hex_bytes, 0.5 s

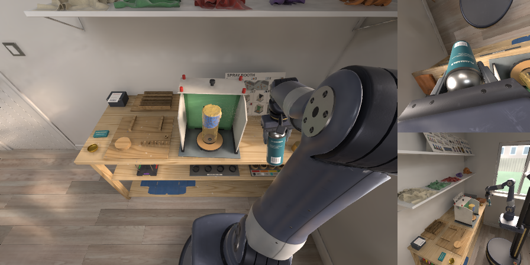R 309 481 386, 23 97 -7, -97 23 2, 65. Base. Head 0 49. Camera 786, 0 75 66, 100 0 0

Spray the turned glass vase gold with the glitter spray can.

77876B9EA8717F66B67F0800800800800800
